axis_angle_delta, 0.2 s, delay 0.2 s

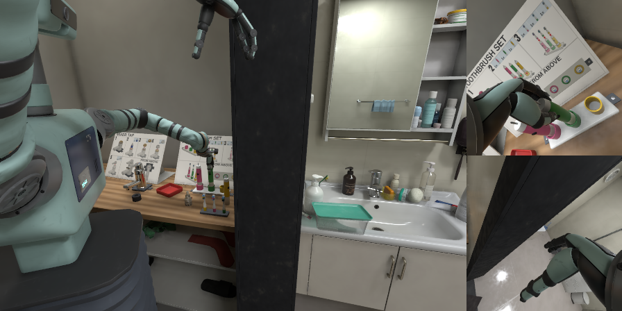R 380 -139 1459, 0 0 -100, 100 0 0, 81, tips 13 -10 103, 18 89 104, 3 90 105. L 449 504 986, 3 -2 -100, -40 -92 0, 16, tips 14 -24 104, 20 -54 105, 5 -53 105. Base. Camera 269 -578 1406, 26 92 -30, 96 -28 -3

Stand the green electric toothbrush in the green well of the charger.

right position: 0.0 0.0 0.0
left position: 0.0 0.0 -0.6; rotation: -0.29 -0.93 0.23 0.1; gripper: 1.8; thumb: 0.0 0.1 0.0; index: 0.0 -0.1 0.0; middle: 0.0 -0.1 0.0
base: 0.0 0.0 0.0
